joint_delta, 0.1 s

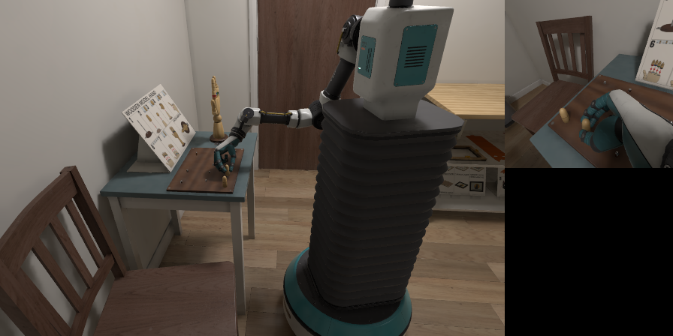R joints 11 13 89 55 -62 2, 501 -166 768, -5 67 -74, 100 8 0, 9, tips 16 33 124, 24 57 125, 6 58 125, -10 40 60, -21 39 54. Torso joints 357. Base. Camera 537 874 1366, -11 -86 -50, -99 14 -2

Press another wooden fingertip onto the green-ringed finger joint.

R502513574481458573491t502515495i499494498m500491496r500501497l500500498 B500500500
